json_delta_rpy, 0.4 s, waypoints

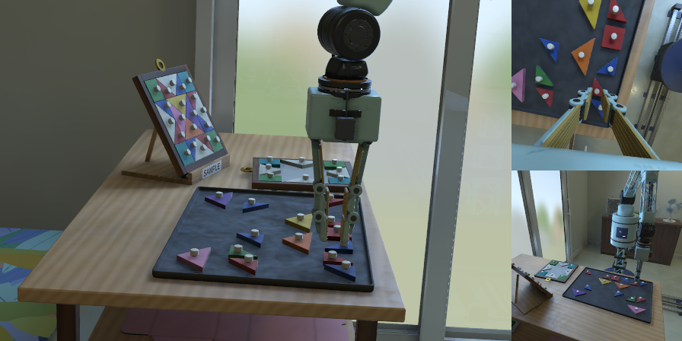R 776 236 833, 0 0 -100, -100 -5 0, 25. Camera 863 1669 1293, 4 -97 -25, -100 -5 4

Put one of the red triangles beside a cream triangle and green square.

{"arm": {"position": {"x": 0.1, "y": -1.1, "z": -33.5}, "rotation": {"roll": 0.0, "pitch": 0.1, "yaw": 0.0}}}
